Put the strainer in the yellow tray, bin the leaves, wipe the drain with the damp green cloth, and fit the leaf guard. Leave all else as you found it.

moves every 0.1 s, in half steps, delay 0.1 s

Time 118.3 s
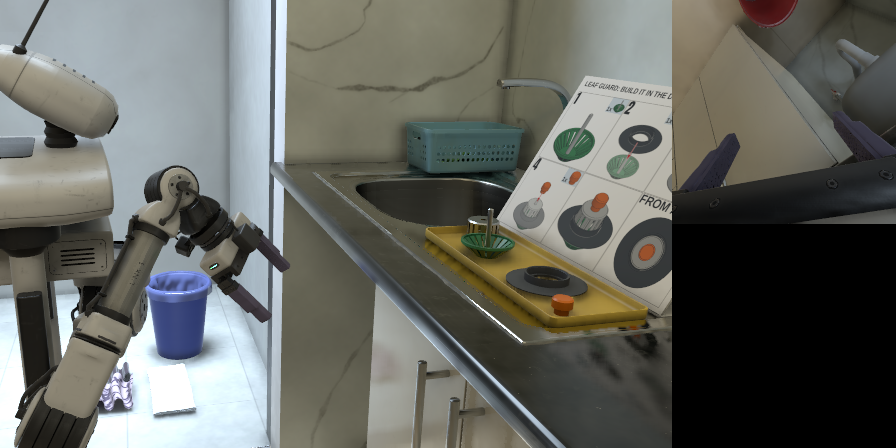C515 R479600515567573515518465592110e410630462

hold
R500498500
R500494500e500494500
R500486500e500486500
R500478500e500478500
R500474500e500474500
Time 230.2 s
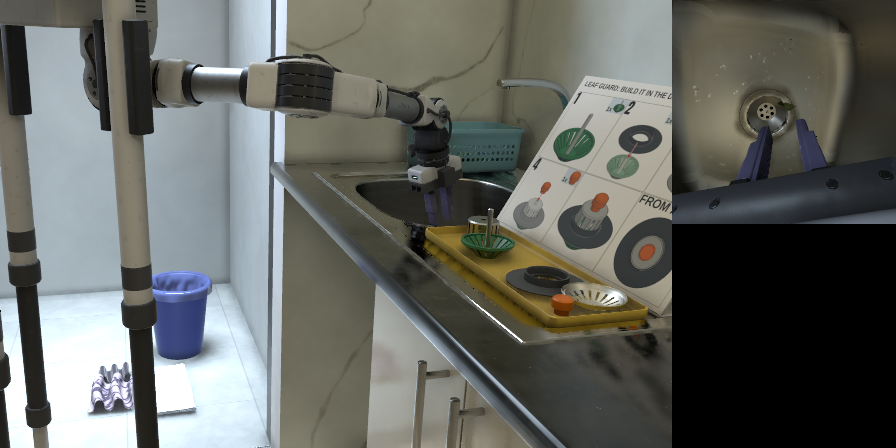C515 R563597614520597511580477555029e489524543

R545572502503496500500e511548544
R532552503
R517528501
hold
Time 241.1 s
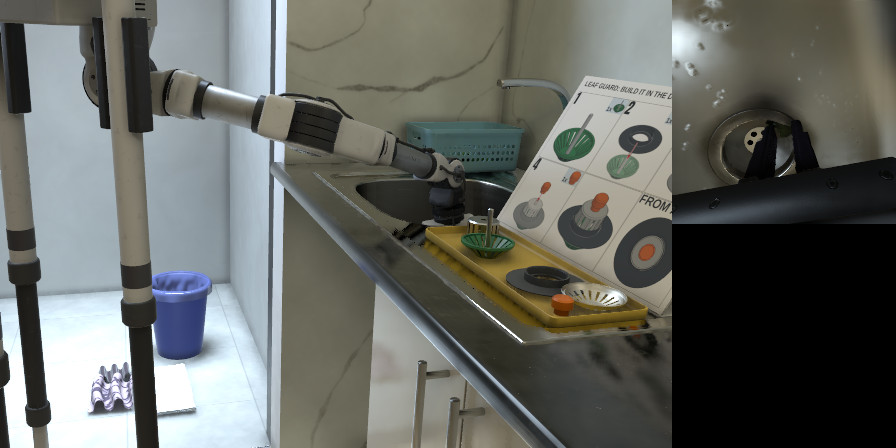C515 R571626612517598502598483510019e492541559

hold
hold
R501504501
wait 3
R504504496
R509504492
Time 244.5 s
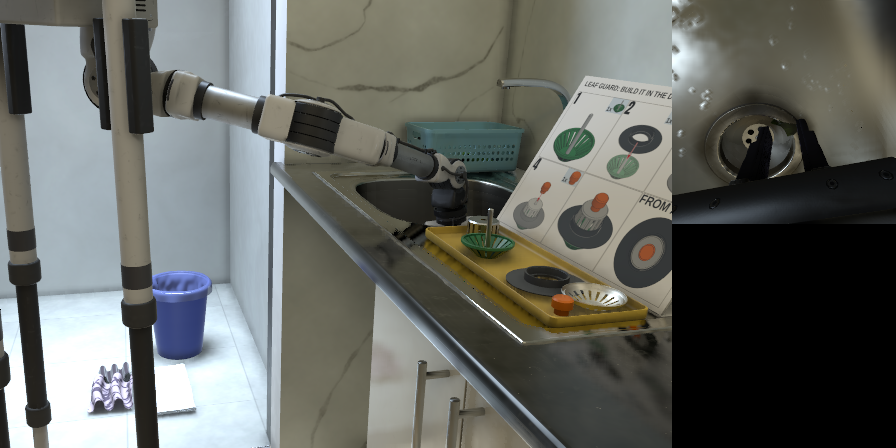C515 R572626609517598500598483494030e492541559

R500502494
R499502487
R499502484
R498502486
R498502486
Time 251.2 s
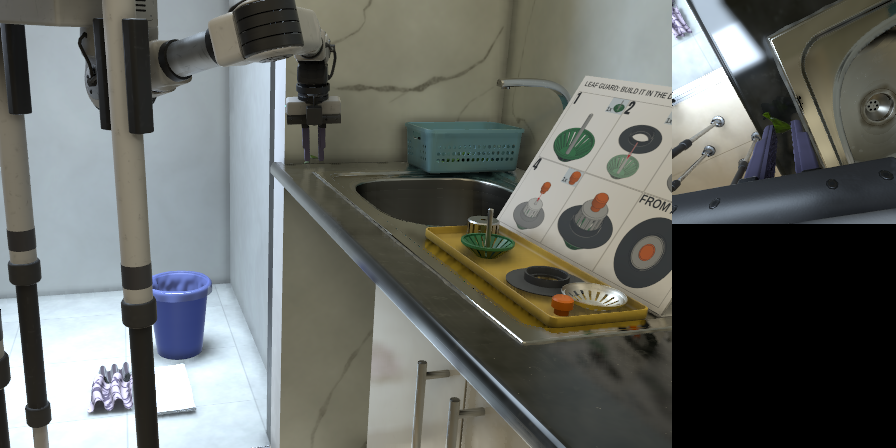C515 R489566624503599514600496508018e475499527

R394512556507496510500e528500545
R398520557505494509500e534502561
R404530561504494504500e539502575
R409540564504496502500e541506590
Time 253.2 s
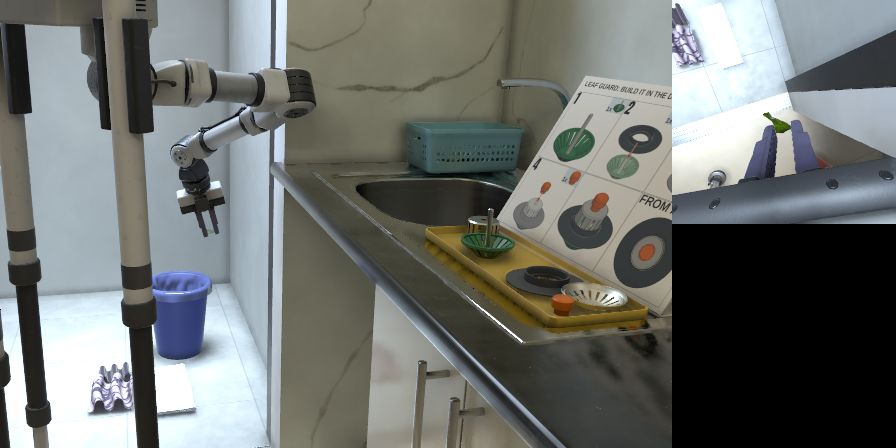C515 R425632691521595524595474519018e477535629

R471590567503496489500e426568559
R478594566505496490500e428564549
R486596564505496490500
R497598562507494493500
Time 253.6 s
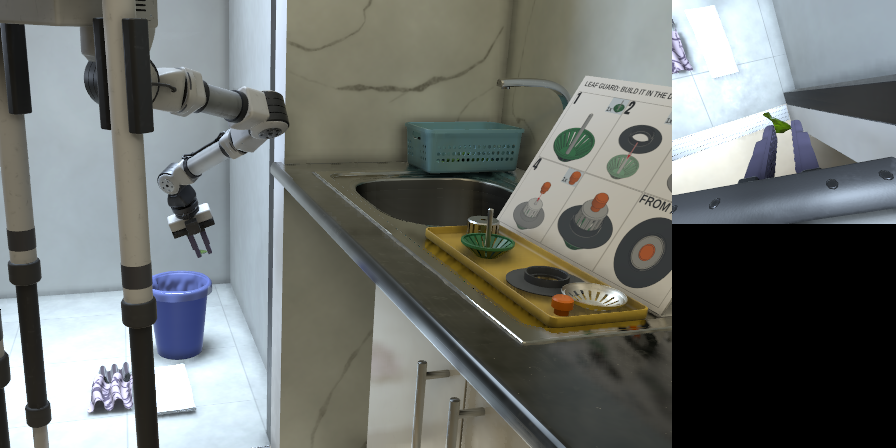C515 R419651704528592526592466521018e462548642

R507600558510494496500e441566513
R522600553511494501500e450564502
R533600548514492503500e459564491
R548596540515490508500e479572471
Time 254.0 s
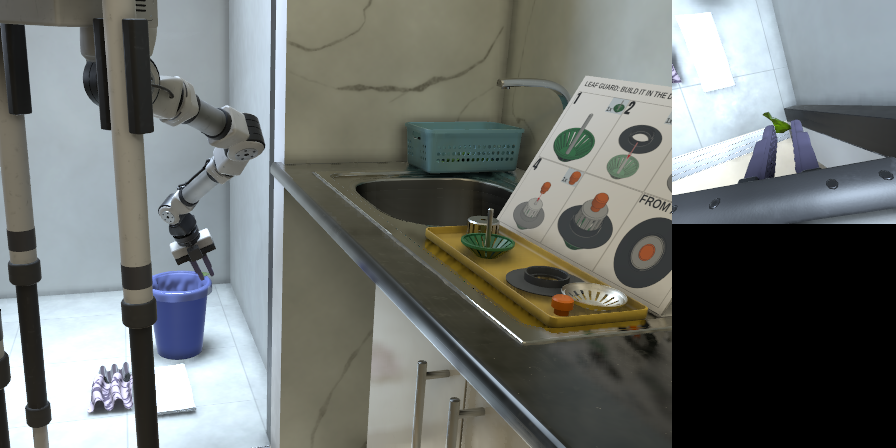C515 R419671716530590532590462522018e449562646

R559592533517490509500e488576454
R574582522518492514500e498566453
R577572514519490515500
R569554508515492513500
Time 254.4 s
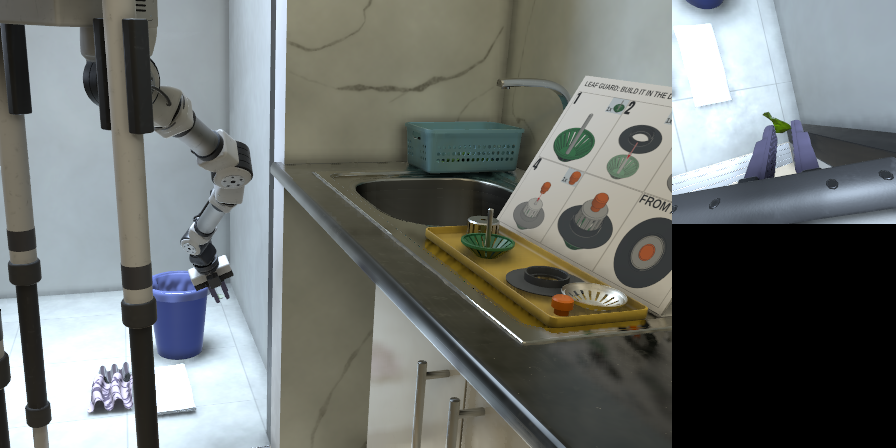C515 R430691723522587543591465524018e445576639

R551536502511494509500
R531516501
hold
hold
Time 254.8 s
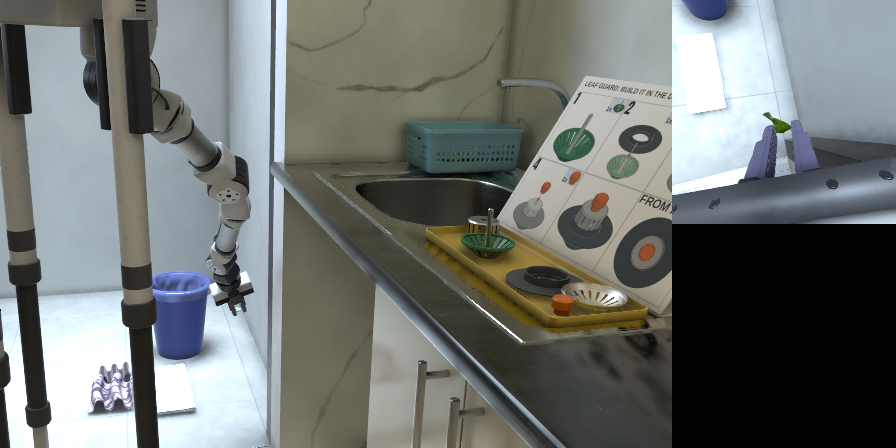C515 R441699724514585551592469526018e444582634

hold
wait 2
R501500501
hold
hold
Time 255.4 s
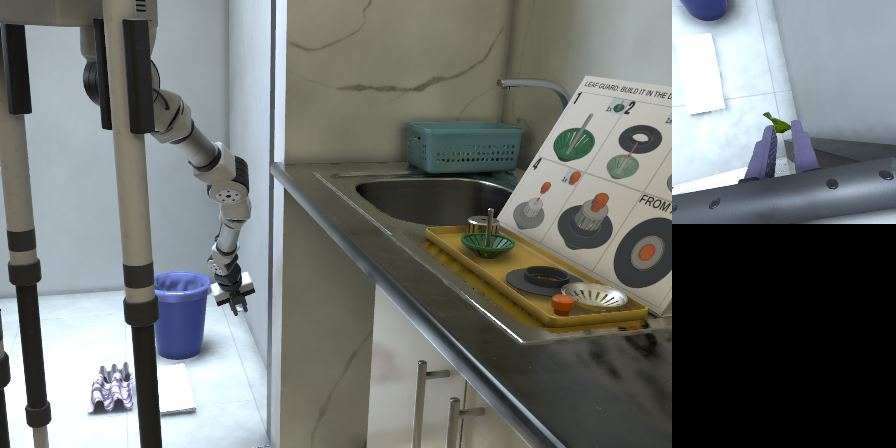C515 R441699724514585551592469525018e444582634

hold
B502501501
B508503504
B517506509
B527509514
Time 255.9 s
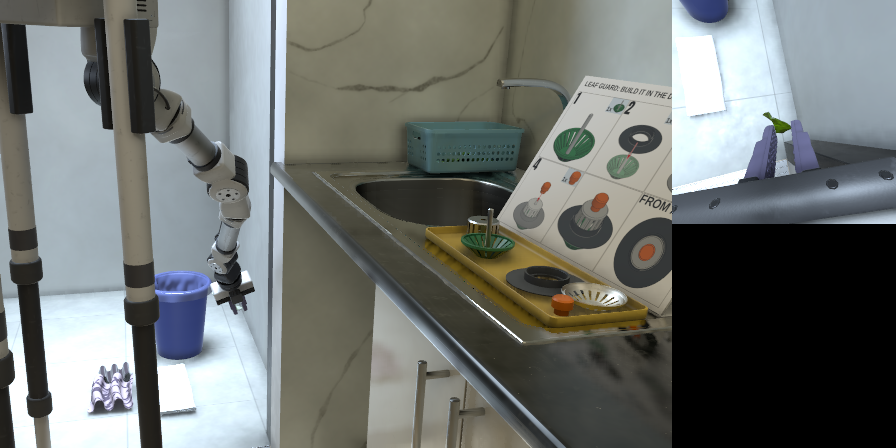C515 R440699727514584552591469526018e444582636

B535512519
B543515524
B550518528
B556521531
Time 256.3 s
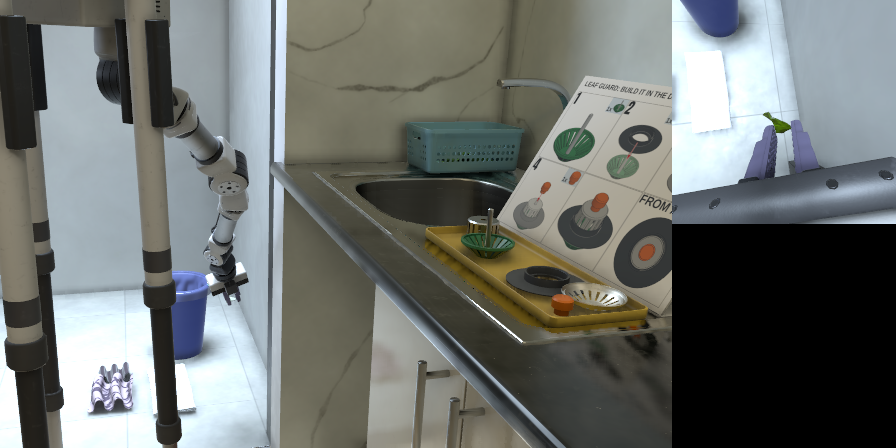C515 R432699746511585552590469531018e441582653

B561523533
B564524535
B567525537
B568526538
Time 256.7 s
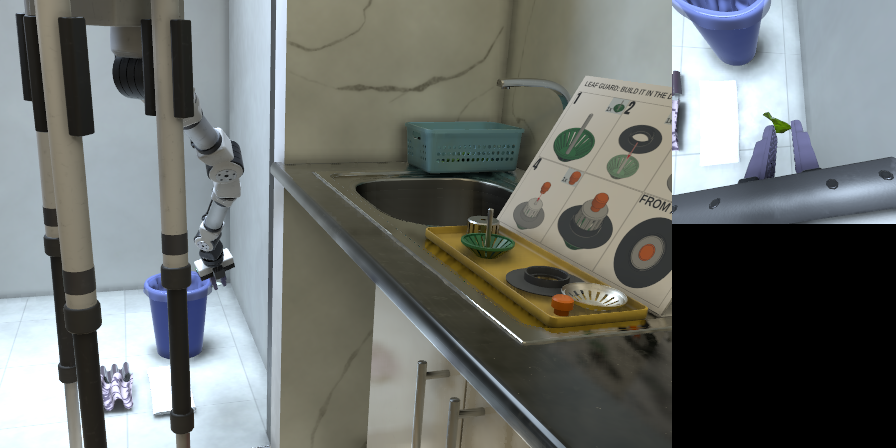C515 R417699778506585553586469540018e435582685

B568526537
B567525536
R500500500501500501500 B564524535
B561523534
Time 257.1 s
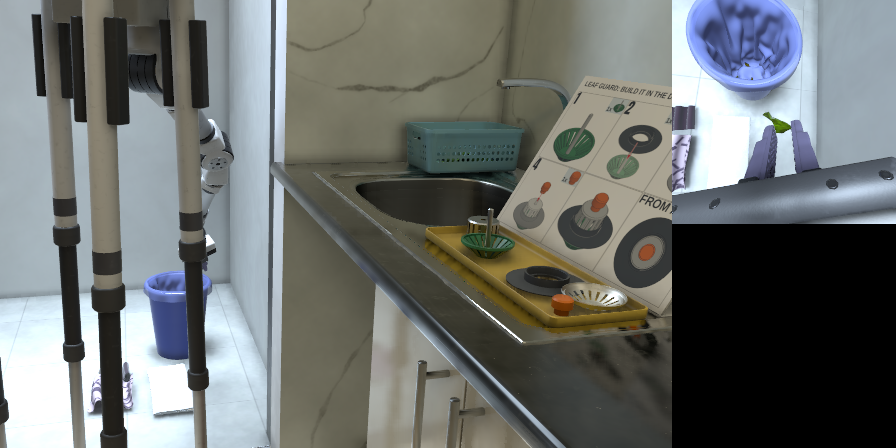C515 R396699810500585553582469549018e424582720

B556521531
B550518527
B542515523
B534512519
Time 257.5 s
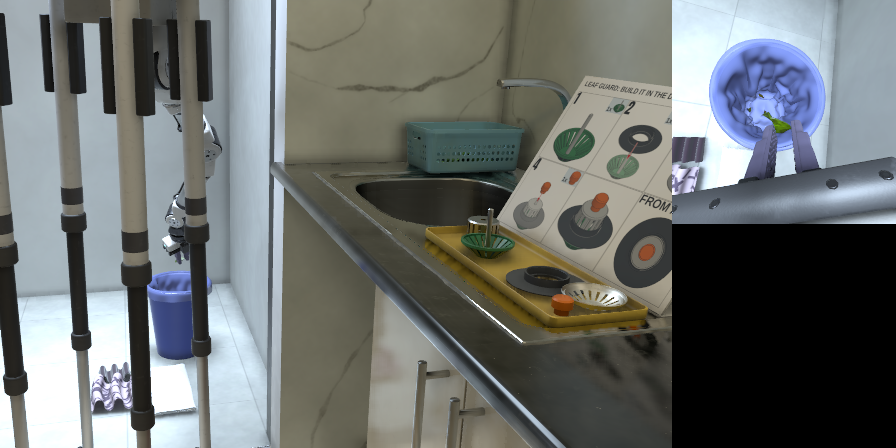C515 R376699835495585553577469555018e411582749

B526509515
B518506510
B509503505
hold
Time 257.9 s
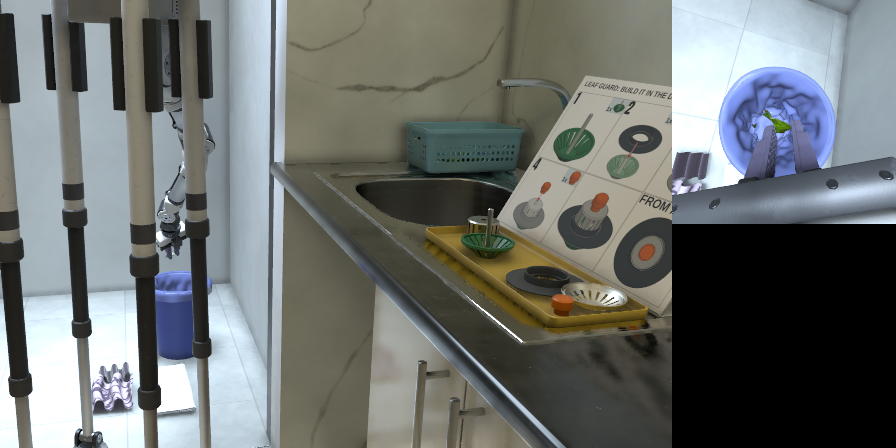C515 R367699845493584553575469558018e404582762

hold
hold
hold
hold
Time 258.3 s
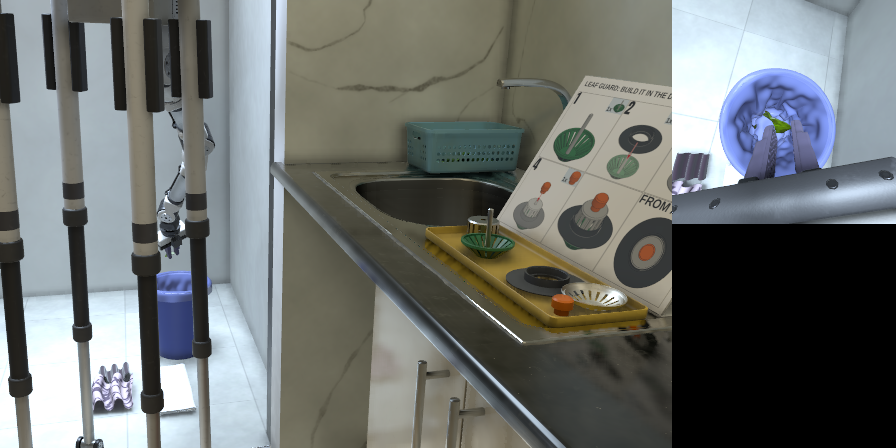C515 R367699845493584553575469558018e404582763

hold
R500500500500500500514
hold
hold
hold
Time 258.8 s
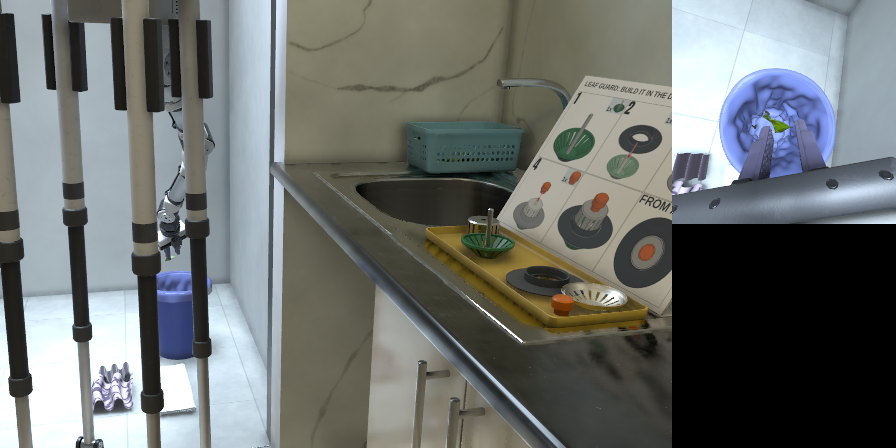C515 R367699845493584553575469558032e404582763

hold
hold
hold
hold
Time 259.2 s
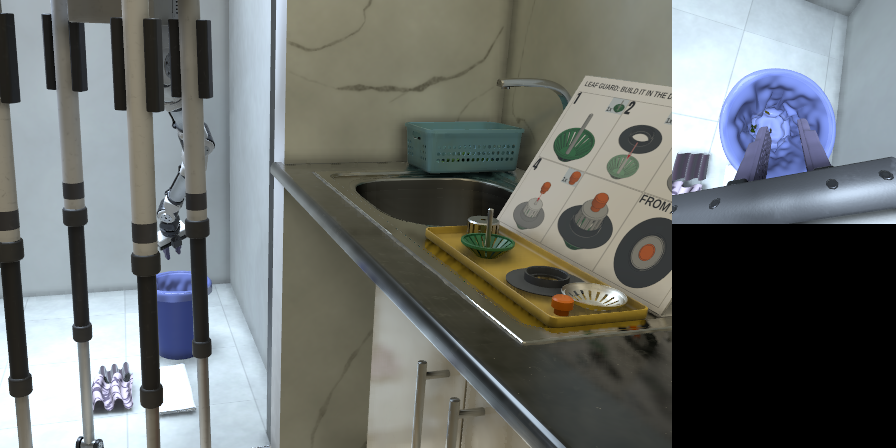C515 R367699845493584553575469558032e404582763

hold
R499500499
hold
hold
hold
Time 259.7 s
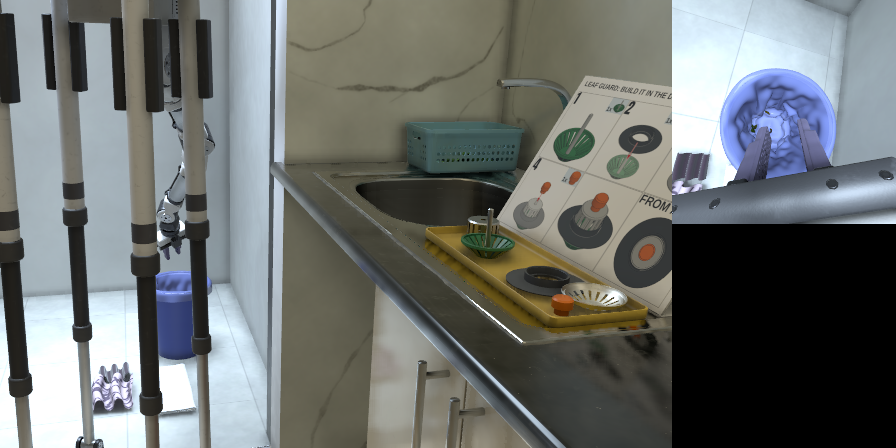C515 R367699845493584553575469558032e404582763

B498499499
B493498496
B485495492
B475492487
B466489482
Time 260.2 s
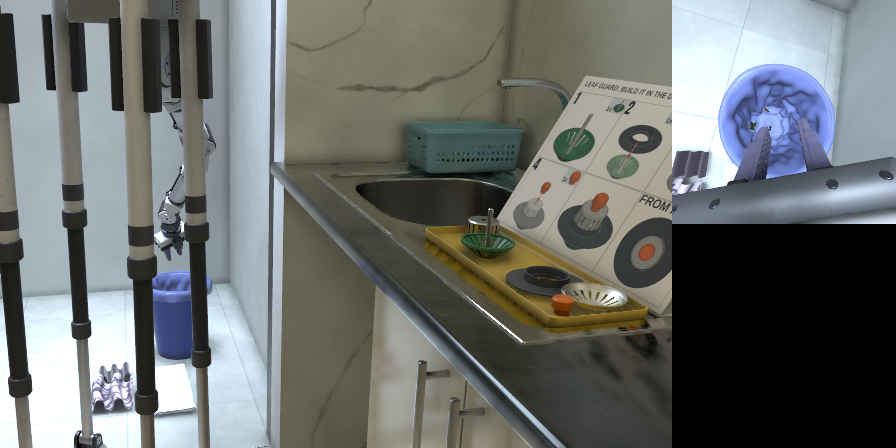C515 R369699842494584553576469558032e406582760

B458487477
B451485474
B444483470
B439481467
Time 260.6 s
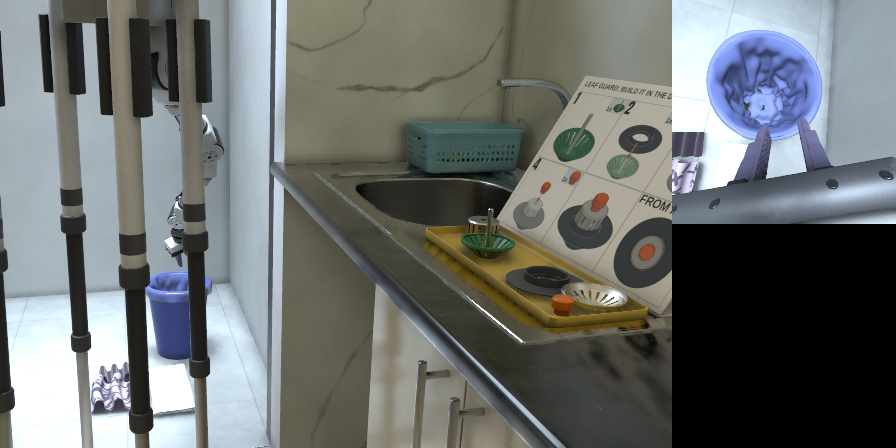C515 R384699825497584553579469553032e415582741

B435480465
B432480464
B430480463
R500498500 B430479462
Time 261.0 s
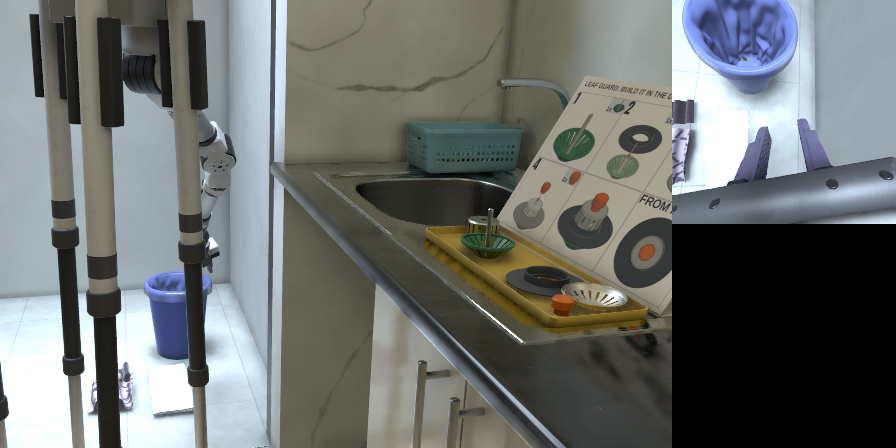C515 R405699796502584554584469545032e428582709

B431479463
B434480464
B437481466
B442483469
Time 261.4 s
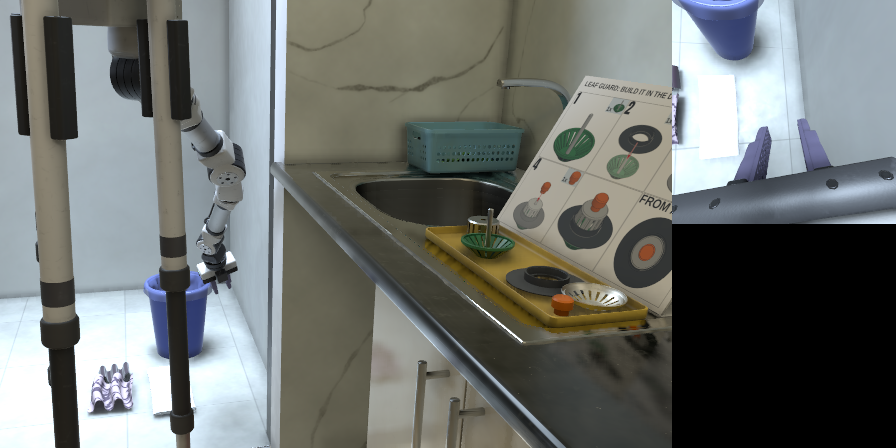C515 R424699763508584553588469536032e438582674

B448484472
B456486476
B463488480
B471491485
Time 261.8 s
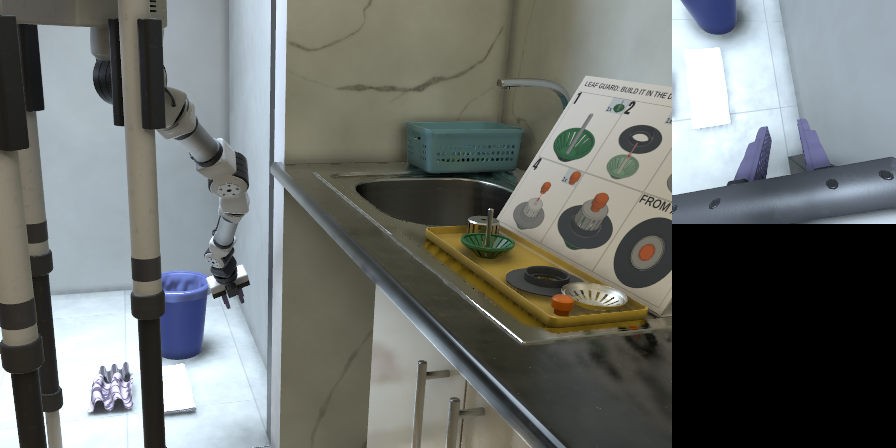C515 R437699736512584552591469528032e443582646

B480494489
B490497494
hold
hold
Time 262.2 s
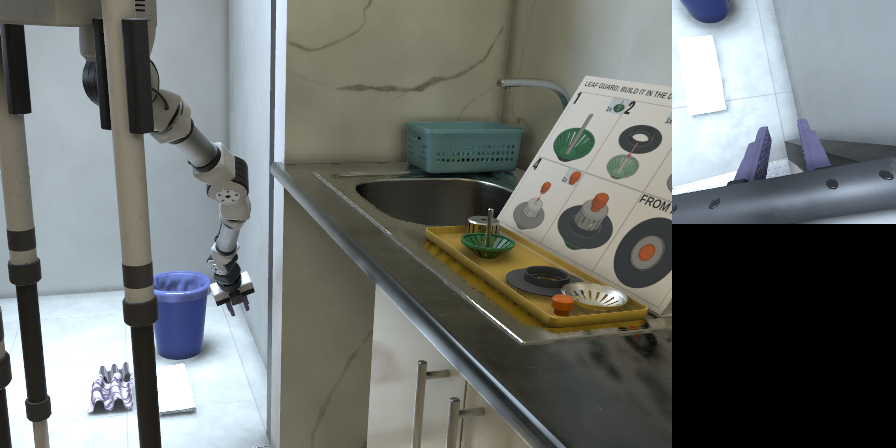C515 R441699724514584552592469525032e444582634

hold
hold
hold
hold
R484484506499504501518
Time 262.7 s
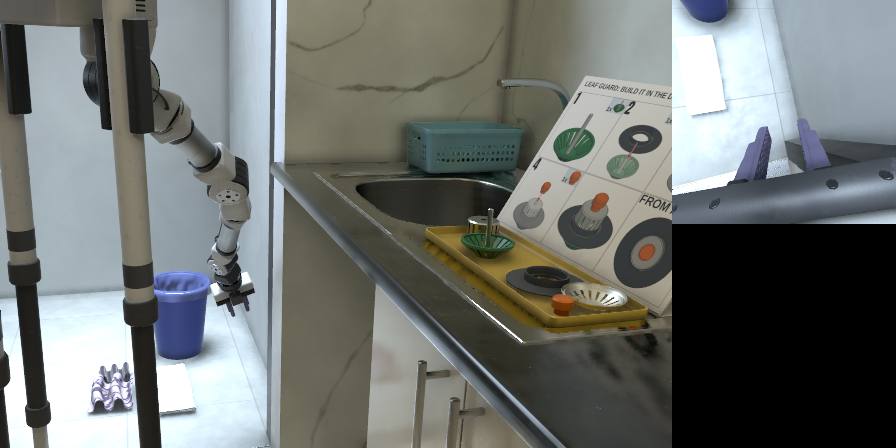C515 R441699724514584552592469525032e444582634

R465466515498506504500
R445446526500510506500
R435434532498512507500
R428424533497514508500e503462530
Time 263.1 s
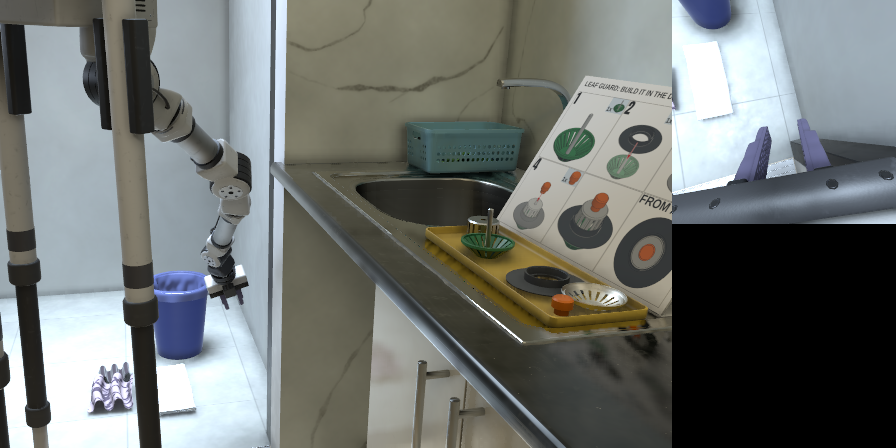C515 R435693727514585551593472521032e446579636

R428418531497516508500e501458531
R430414524497516508500e506460527
R435412518497518508500e507462523
R444404510498518510500e515460519
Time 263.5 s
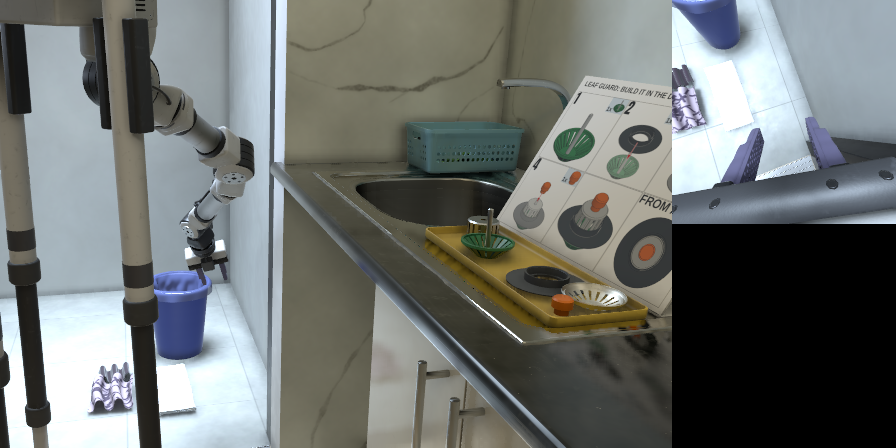C515 R420676733514587547597478512050e447572641

R450400502498518510500e519458512
R461396492498520510500e527458506
R468394483498520510500e533460500
R481394474498520510500e540460493
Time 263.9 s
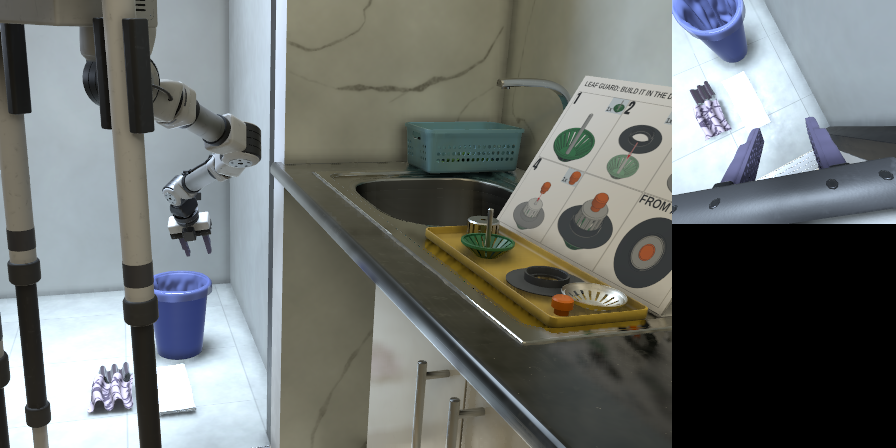C515 R409655734514589544599485499050e451563644

R490394466497520508500e542458489
R502396458497518508500e546458482
R509398451497518508500e551458476
R518404446498518507500e552462469
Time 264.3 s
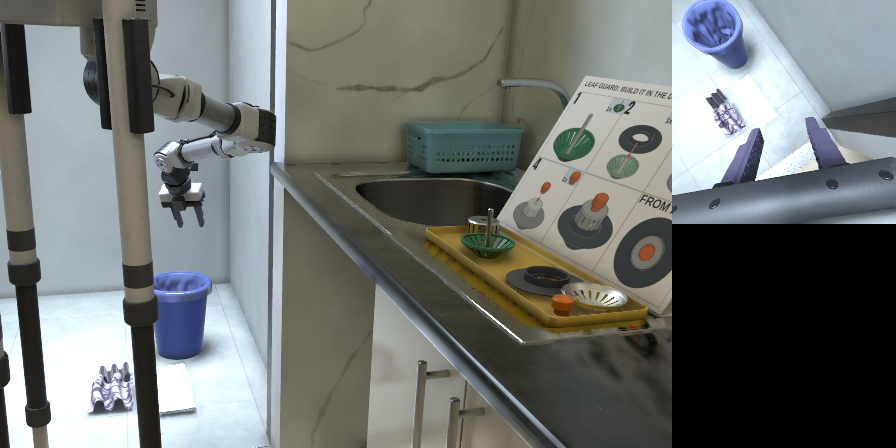C515 R406633727514590541599491486050e460554642

R524406443498518507500e553462463
R528408439498516507500e553464457
R531410436498516507500e552460456
R531412436498516507500
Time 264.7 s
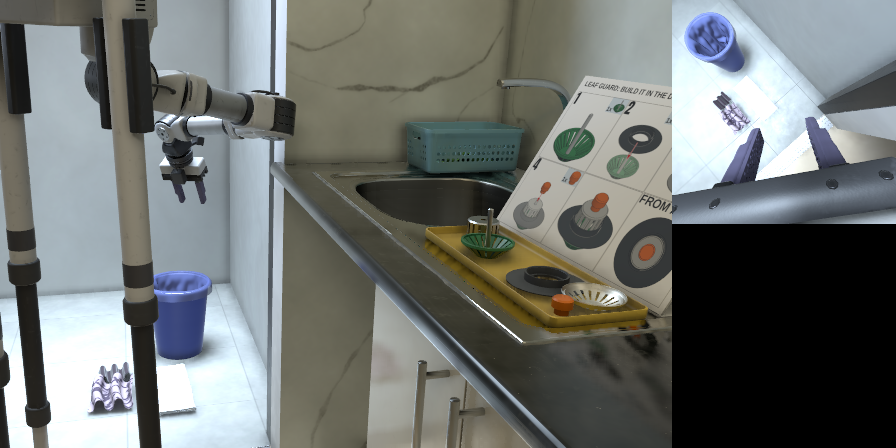C515 R410613715514591539596496474050e471546634

R533412438498516507500
R533410438498516507500
R533410438498516507500e536462451
R530410438497516506500e533460453
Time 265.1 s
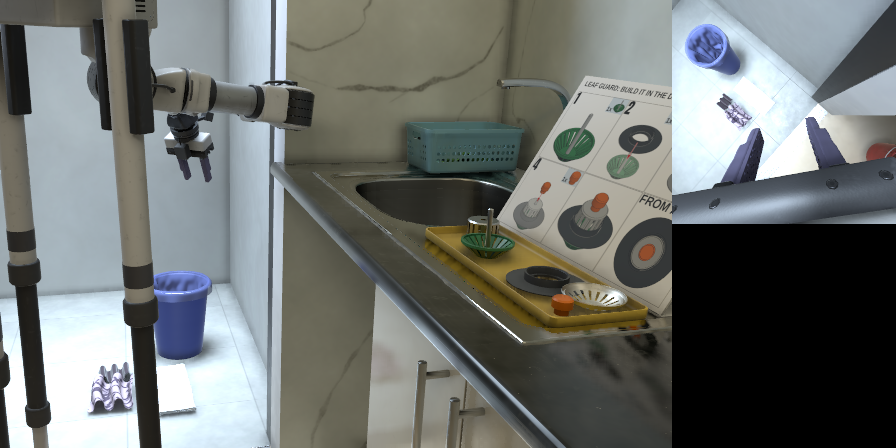C515 R417595701514592537593500464050e480540624

R530410438497516506500e531458453
R531412436498516507500e528466448
R533410438498518507500e528464448
R533410438498518507500e522462447
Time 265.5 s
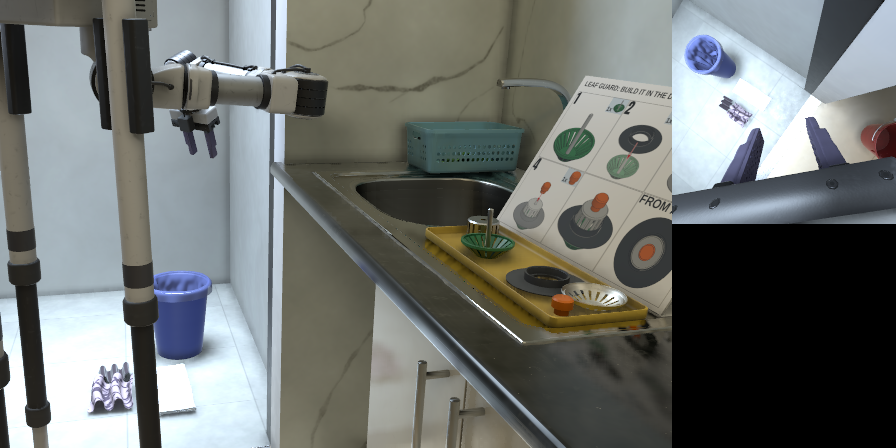C515 R423576688514593534589504454050e486532614

R531412436497516506500e521458449
R533408438500516506500e520426433
R530412438500516506500e516428431
R531410442498516507500e509422427
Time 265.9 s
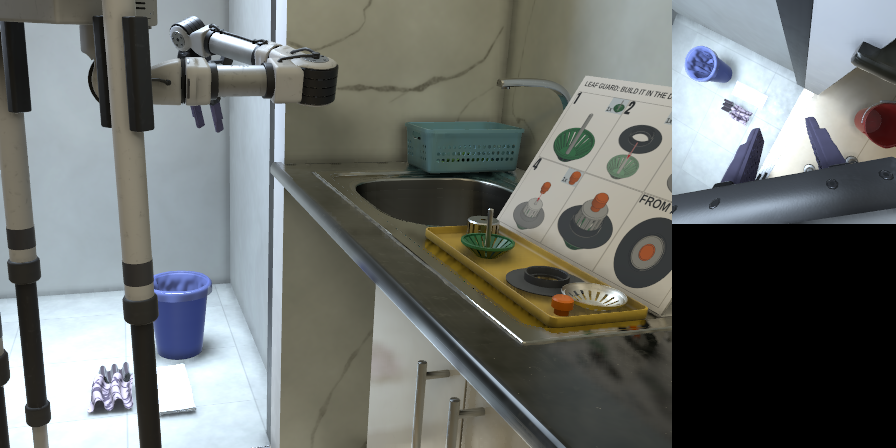C515 R429557675514594532582507444050e491522602

R530416443497516506500e503424427
R523434454498512504500e500446441
R516452467498508504500
R509476486
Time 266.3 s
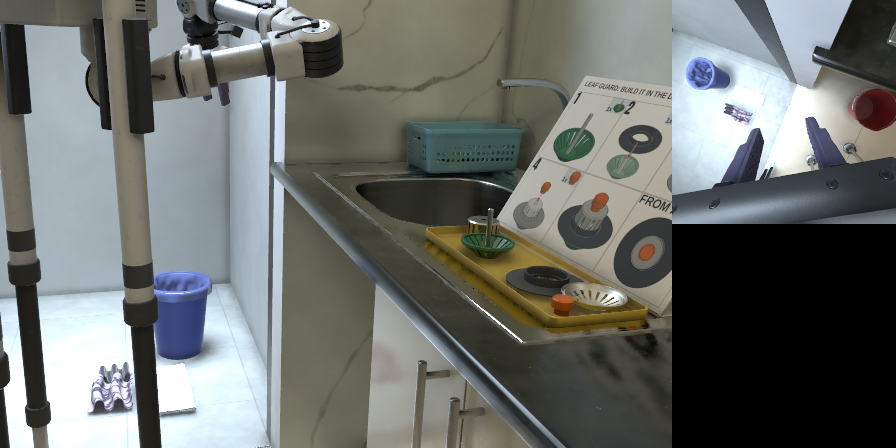C515 R434541663514594530576509436050e492507588

R504492496
R500498500500502500500
hold
hold
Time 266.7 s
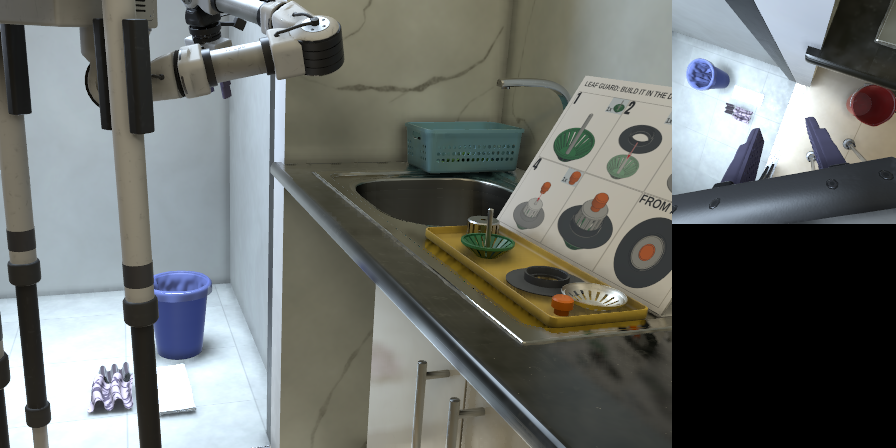C515 R435537661513595530575510434050e492507585

hold
hold
R501502501
R501502504
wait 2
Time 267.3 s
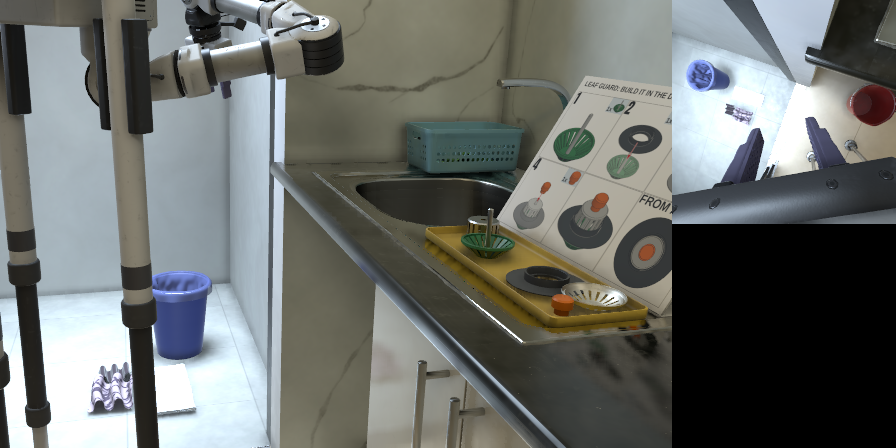C515 R436538661514595530574510434050e492507585

hold
hold
B502501493
B506503481
B510506465
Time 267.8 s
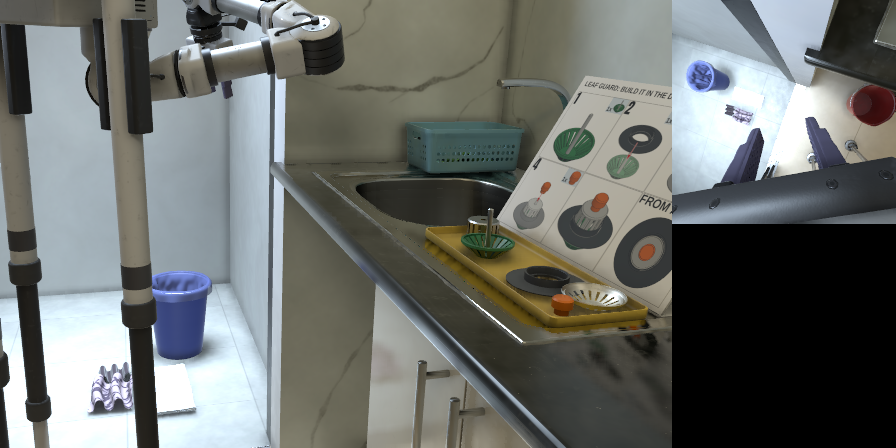C515 R437537661514595529574510433050e493507585

B513508452
R500500500 B516509442
B519510434
B521511428
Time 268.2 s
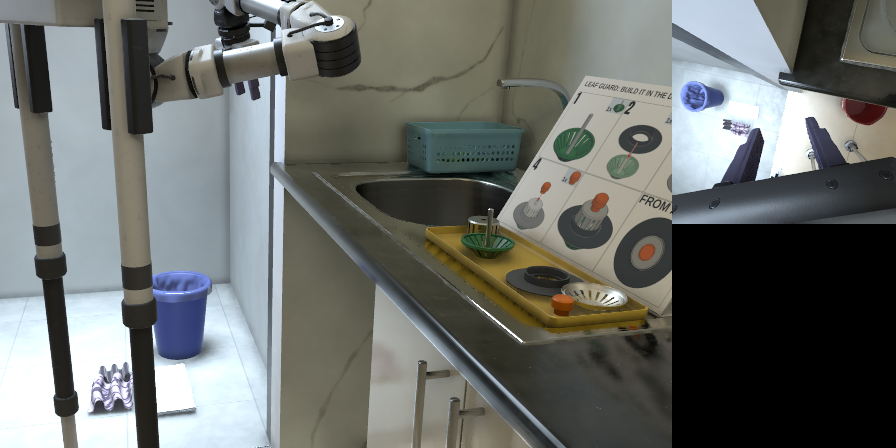C515 R456537657518595527563510423050e500507575

B521512424
B521512425
B520511428
B519510435
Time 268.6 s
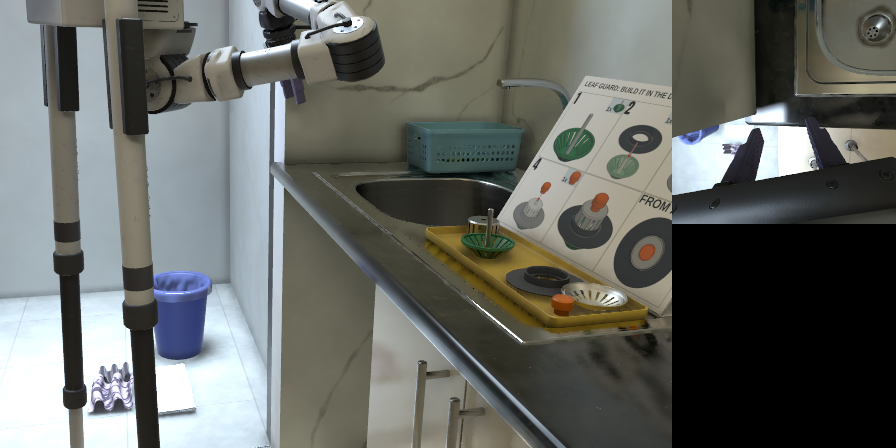C515 R483537646523595523546510412050e508507557

B516509443
B512507455
B508505468
B505503483
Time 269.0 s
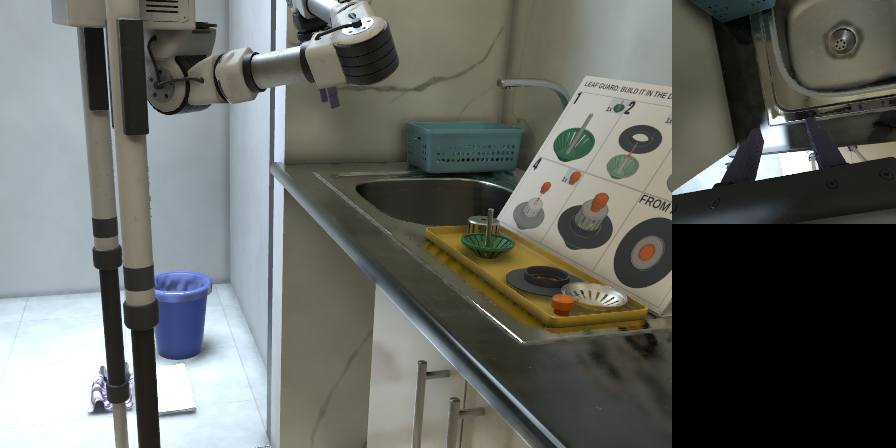C515 R501538634526595519532510406050e512507541

hold
hold
hold
hold
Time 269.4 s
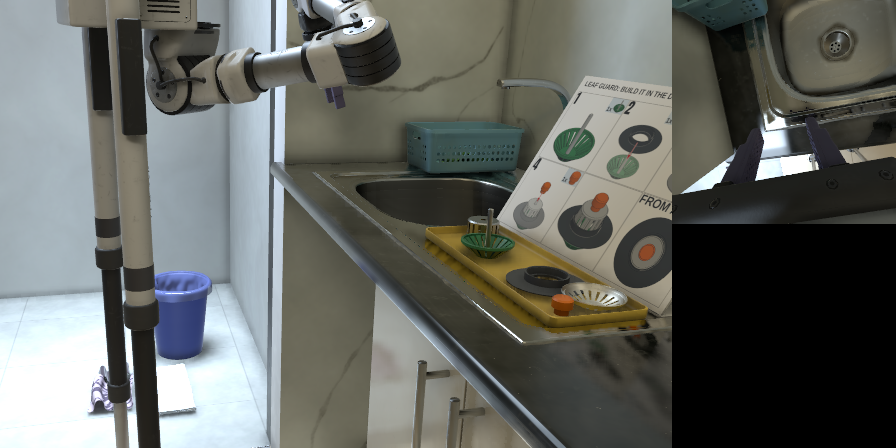C515 R503538633527595518530510405050e513507539

hold
R519502512
R540502523499500501500
R563506537496500501500
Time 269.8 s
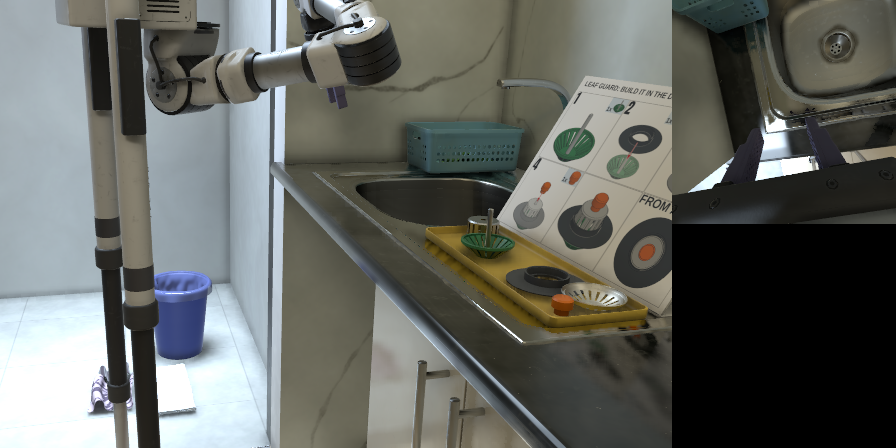C515 R505538634527595518530510405050e513507539

R580506546
R591506552496500501500e516498545
R594506553496500501500e516498550
R595506554e515496552
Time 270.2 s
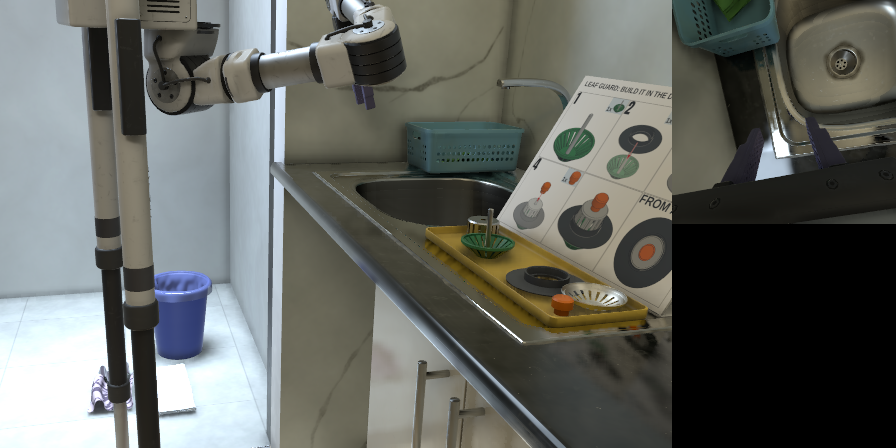C515 R522539644525596515530507405050e516507547

R594508555497500500500
R594506555496500498500
R594506555496502498500
R595506554497502500500e509496570
